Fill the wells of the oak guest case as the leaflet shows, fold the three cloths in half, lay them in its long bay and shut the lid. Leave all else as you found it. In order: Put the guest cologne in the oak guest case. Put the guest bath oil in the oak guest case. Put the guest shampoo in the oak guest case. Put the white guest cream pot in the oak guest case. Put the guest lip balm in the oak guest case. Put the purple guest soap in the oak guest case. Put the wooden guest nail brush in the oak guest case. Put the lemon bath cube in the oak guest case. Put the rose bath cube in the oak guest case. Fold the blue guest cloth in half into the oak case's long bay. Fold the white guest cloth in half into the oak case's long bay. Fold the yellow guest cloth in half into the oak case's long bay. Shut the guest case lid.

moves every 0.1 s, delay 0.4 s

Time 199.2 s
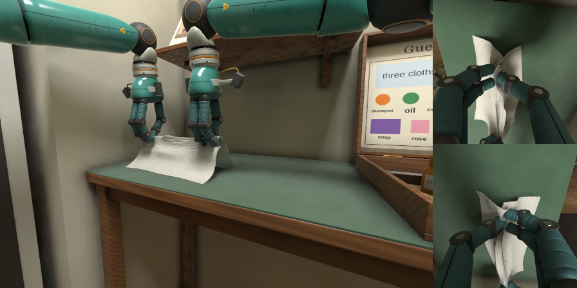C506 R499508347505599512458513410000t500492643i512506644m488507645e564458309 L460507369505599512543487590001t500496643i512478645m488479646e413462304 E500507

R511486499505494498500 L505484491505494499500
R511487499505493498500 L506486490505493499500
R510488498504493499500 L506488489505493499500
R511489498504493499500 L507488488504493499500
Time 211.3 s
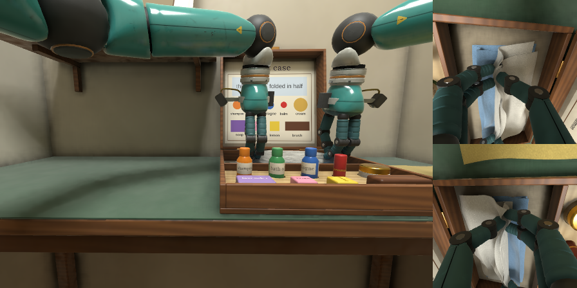C506 R567518348500599517499517401000t500493643i512506644m488507645e618461284 L522517352500598518501482598000t500496643i512478645m488479646e455467309 E500507

R500503497497500500500 L500503497497500500500
L500502498498500500500
R500501499
hold
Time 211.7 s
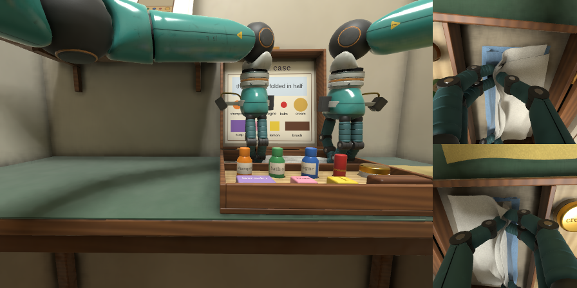C506 R567520345500600508499508400000t500493643i512506645m488507645e617462285 L522520349500600509501491600000t500496643i512478645m488479646e457469309 E500507

hold
R501500501i500491497 Lt500488492
R501500502t500506497i500496498m500496498 L500499500t500496496i500508498m500511497
R500499502t500495501i500506501m500506501 Lt500513501i500505500m500505499
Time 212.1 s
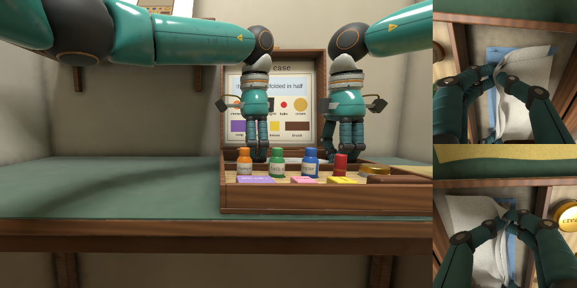C506 R567521344500600505499505400000t500493643i512506645m488507645e617462286 L522521348500600505501495600000t500496643i512478645m488479646e457470309 E500507

R499499502t500487502i500513502m500513502 L500499499t500524503i500502501m500501501
R500500503t500486502i500514502m500514502 Lt500524503m500499501
R500499503i500509501m500509501 L500499499t500516502
R500494501501500500500 L500494499502500500500t500506501i500499501
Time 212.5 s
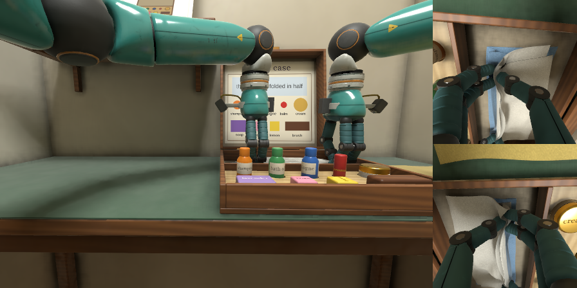C506 R567521345500600505499505400000t500492643i512507645m488507645e617462286 L522521348500600506501494600001t500497643i512479645m488480646e457470309 E500507

R500487499502500499500t500499500 L500488498504501500500t500501500
R500484498503500499500 L500484497507501500500
R499483498504500500500 L499483497509500500500
R500483497505500500500 L499483497511499500500
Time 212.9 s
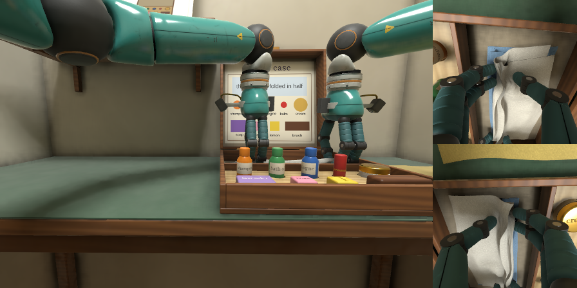C506 R567520346500600505499505400023t500479645i512519647m488520647e616462286 L522520348500600506501494600023t500521646i512480646m488481647e457469309 E500507

R501484497505500500500 L500484497511500500500
R500484498504500500500 L500484497510500500500
R500484498504500500500 L500485498510500500500
R500490499 L500491499506500500500
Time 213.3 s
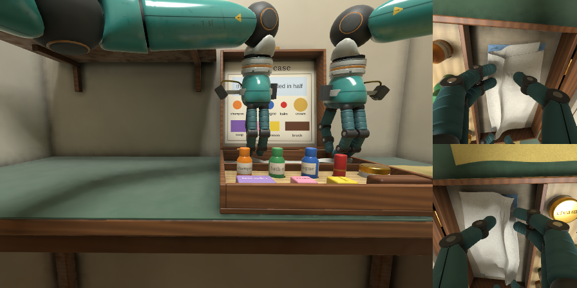C506 R567513345500599511499511401024t500478645i512520647m488520646e618460285 L522513347500598517501483598024t500521645i512480647m488480647e454466309 E500507

L500497499502500500500
hold
hold
R500501502t500504500i500496500m500496500 L499501503t500496500i500505500m500504500
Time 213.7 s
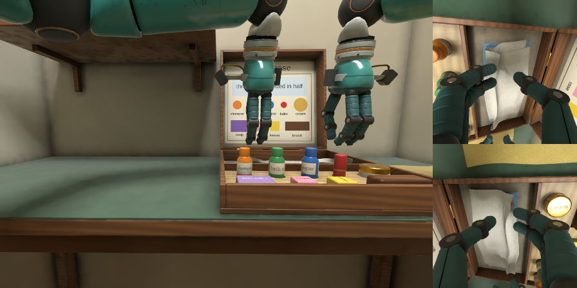C506 R567507344500599517499517401024t500478645i512520647m488520646e619457282 L522507346500595532501468595024t500521645i512480647m488480647e450462309 E500507

R501502505i500495500m500495500 L498502506t500495500m500505500
R502503507t500504500i500495500 L498505508t500495500i500506500m500505500
R502504509t500501500i500499500m500499500e497500503 L497506510501500500500t500497499i500503499m500502499
R502506510t500505499i500496499m500496499e495499505 L497508511t500492497i500507498m500506498
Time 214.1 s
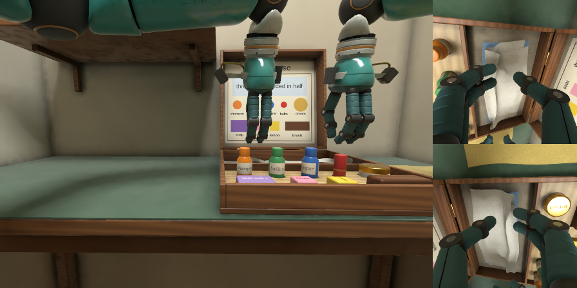C506 R567506344500599517499517401024t500479645i512520647m488520646e620457282 L522506346500594533501467594024t500521645i512480647m488480647e450461309 E500507

R502506511499500500500t500502500i500499500m500498500 L496509511t500497499i500503499m500502499
R502507511t500504499i500496499m500496499 L497510510t500494498i500505498m500505499
R502508510t500500501i500500501m500500501 L498512510498500500500t500503502i500498501m500498501
R502508509500500501500t500504499i500497499m500497499 L499513508497500500500i500497501
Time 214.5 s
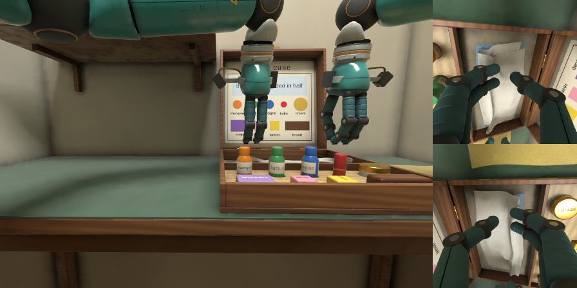C506 R568508348500599517499517401015t500483645i512515646m488515646e618457284 L521509351500594533501467594011t500514644i512486646m488486646e449463310 E500507

R502509508499500501500t500499501i500501501m500501501 L500514506497500500500
R502511508499500500500i500501500m500501500 L500513502496500500500
R501513506 L500511499495500500500
R501513501499500500500 L500508496494500500500
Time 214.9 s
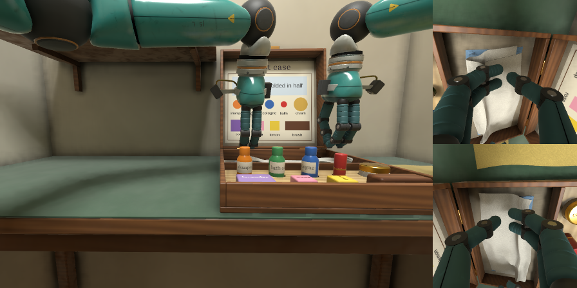C506 R569511352500599516499516401010t500486645i512513646m488513646e616458286 L520513355500595532501468595007t500512644i512489646m488488646e450464310 E500507

R500512495498500500500 L500506492493500500500
R500508490497500500500 L500503489493500500500
R500504486497500500500 L500502488493500500500
R500502485497500500500 L500501488493500500500
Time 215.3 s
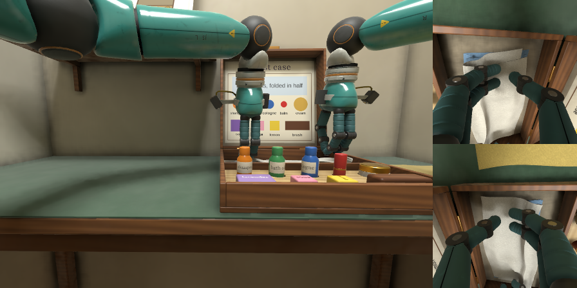C506 R570516355500599514499514401011t500485646i512514646m488514646e615460287 L520518355500597525501475597011t500515646i512486646m488486646e451467310 E500507

R500502486496500500500 L500501488494500500500
R500501489496500500500 L500501489495500500500
R500501491497500500500 L500501491495500500500
R500502492497500500500 L500501493496500500500
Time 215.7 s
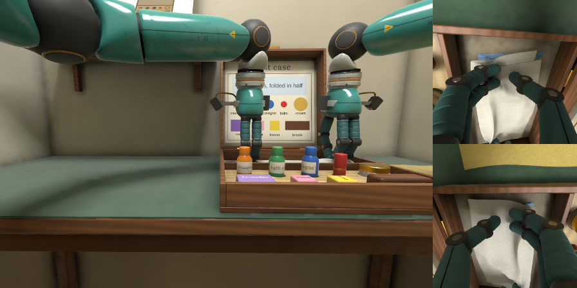C506 R570519350500599510499510401012t500485646i512514646m488514646e616462287 L520520350500599515501485599011t500515646i512486646m488486646e452469310 E500507

R500502493 L500501494497500500500
hold
R500499499 L500499499
R500493500501500500500 L501494501502500500500
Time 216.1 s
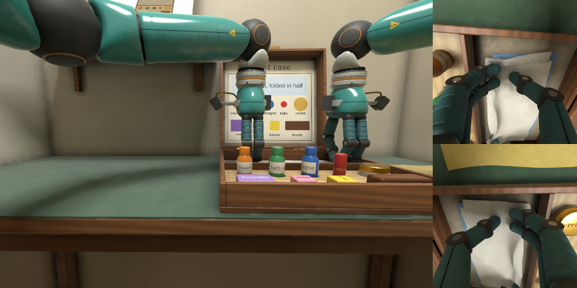C506 R570520345500600505499505400011t500485646i512514646m488514646e618461285 L520520345500600507501493600011t500515646i512486646m488486646e452470310 E500507

R500487500503500500500 L502487501506500500500
R500484500505500500500 L502483501508500500500
R500484500505500500500 L503483500509500500500
R500484499505500500500 L503483499509500500500
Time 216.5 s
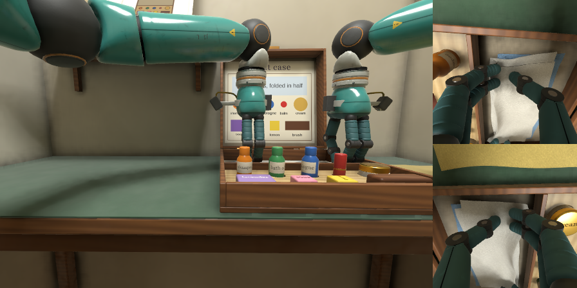C506 R570520344500600504499504400011t500485646i512514646m488514646e618462285 L520520344500600506501494600011t500515646i512486646m488486646e452470310 E500507

R500483499505500500500 L503482499509500500500
R500483498504500500500 L503483499509500500500
R500484499504500500500 L503485499509500500500
R500491499 L502490500
